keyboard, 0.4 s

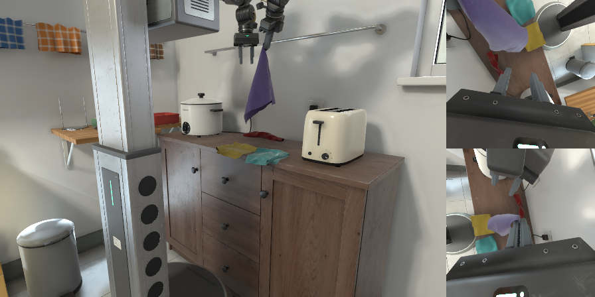R 191 -174 1217, -8 78 62, 65 -43 63, 2. L 110 -117 1295, 2 99 -14, -99 0 -10, 40. Base. Camera 1080, 0 23 97, 100 1 0

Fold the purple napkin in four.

R> x2
